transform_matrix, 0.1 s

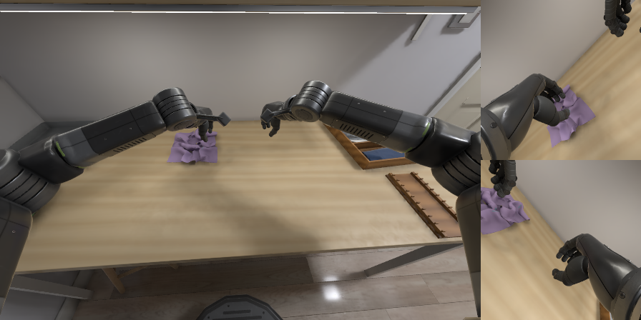R 656 -134 140, 21 2 -98, 92 34 20, 24, tips 15 27 124, 21 67 125, 4 67 125, -12 67 122, -28 69 110. L 639 83 139, 21 2 -98, -96 20 -20, 24, tips 15 -27 124, 21 -66 125, 4 -66 125, -13 -67 122, -28 -68 109. Base. Head -3 36. Camera 169 -4 496, 69 -4 -72, -5 -100 1
right matrix: -0.340 0.917 0.209 0.656 0.939 0.344 0.017 -0.134 -0.057 0.201 -0.978 0.140; gripper: 0.024; thumb: 0.015 0.027 0.124; index: 0.021 0.067 0.125; middle: 0.004 0.067 0.125; ring: -0.012 0.067 0.122; little: -0.028 0.069 0.110
left matrix: -0.193 -0.959 0.208 0.639 -0.980 0.201 0.016 0.083 -0.057 -0.201 -0.978 0.139; gripper: 0.024; thumb: 0.015 -0.027 0.124; index: 0.021 -0.066 0.125; middle: 0.004 -0.066 0.125; ring: -0.013 -0.067 0.122; little: -0.028 -0.068 0.109
base: 0.000 0.000 0.000
head: -0.053 0.629

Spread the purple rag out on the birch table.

right matrix: -0.340 0.917 0.209 0.656 0.939 0.344 0.017 -0.133 -0.056 0.202 -0.978 0.140; thumb: 0.015 0.027 0.125; index: 0.021 0.067 0.126
left matrix: -0.193 -0.959 0.208 0.639 -0.979 0.201 0.016 0.084 -0.058 -0.201 -0.978 0.139; index: 0.021 -0.067 0.126; middle: 0.004 -0.066 0.126
base: -0.003 0.049 -0.002
head: -0.053 0.631
